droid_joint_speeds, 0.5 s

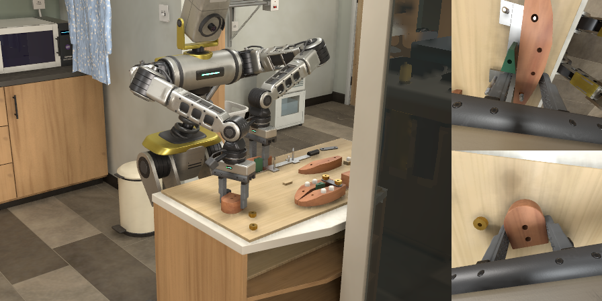R joints 104 31 -125 67 -68 70 98, 558 -251 31, 0 0 -100, -94 -35 0, 55. L joints 106 13 -114 107 -80 67 -1, 364 9 35, 0 0 -100, -100 -3 0, 44. Torso joints 377. Base. Camera 1745 -1204 712, -74 58 -33, 61 79 1

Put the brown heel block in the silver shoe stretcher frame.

[0.23, 0.01, 0.12, 0.20, 0.03, 0.22, -0.27, 0.59, 0.18, 0.21, 0.17, -0.04, 0.24, 0.25, -0.26, 0.60, 0.000, 0.000, 0.000, 0.000]
